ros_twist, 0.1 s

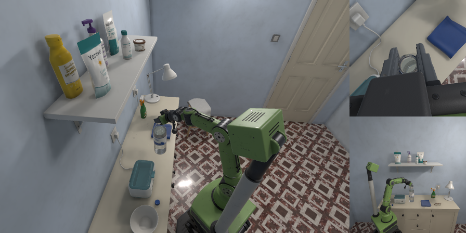R 553 65 369, 76 8 -64, 10 -99 0, 28. Camera -103 532 1081, 56 -52 -65, -65 -76 4

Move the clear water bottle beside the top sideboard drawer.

twist: {linear: {x: -0.007, y: -0.027, z: -0.166}, angular: {x: -0.01, y: 0.01, z: -0.05}}
gripper: {position: 0.000}
